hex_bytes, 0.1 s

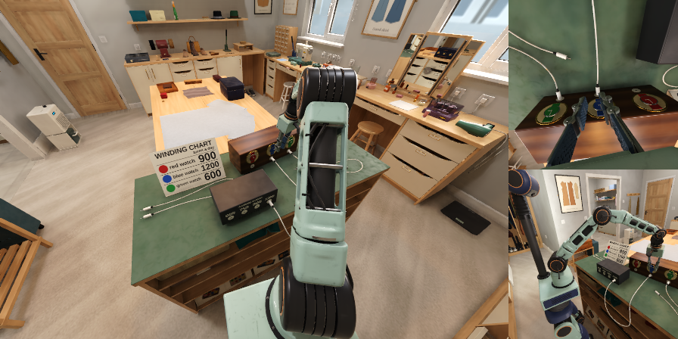R 134 520 701, -13 98 15, -75 0 -66, 28. Camera 1558, 0 70 71, 100 0 0

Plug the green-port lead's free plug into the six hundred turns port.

86C7C57F27D9823726CBB
